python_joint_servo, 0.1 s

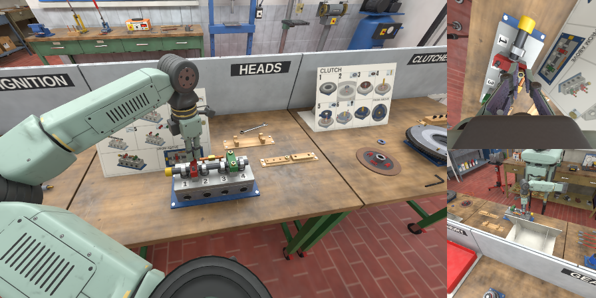R joints -63 104 71 116 69 100 10, 630 18 158, 0 1 -100, 92 39 0, 11. Torso joints 612. Base. Head -10 44. Camera 237 -14 545, 71 -12 -69, -17 -98 0
arm.servo_j([-1.106, 1.822, 1.246, 2.026, 1.197, 1.747, 0.178])
arm.gripper.move(0.011)
torso.move(0.612)
base.move(0.000, 0.000, 0.000)
head.move(-0.174, 0.768)

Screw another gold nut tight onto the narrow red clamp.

arm.servo_j([-1.100, 1.812, 1.239, 2.022, 1.199, 1.755, 0.704])
arm.gripper.move(0.000)
torso.move(0.611)
head.move(-0.172, 0.767)
